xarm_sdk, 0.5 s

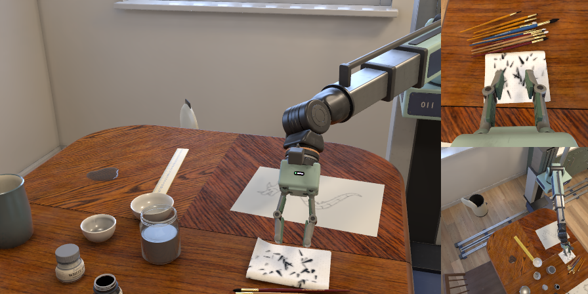R 819 -344 812, 70 2 -71, 3 -100 0, 37. Camera 1564 -257 1311, -88 -26 -40, -28 96 -1
arm.set_servo_cartesian([818.6, -344.1, 811.7, 179.9, -44.5, 2.0])
arm.set_gripper_position(331)

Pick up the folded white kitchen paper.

arm.set_servo_cartesian([819.9, -346.4, 804.6, 180.2, -45.0, 1.8])
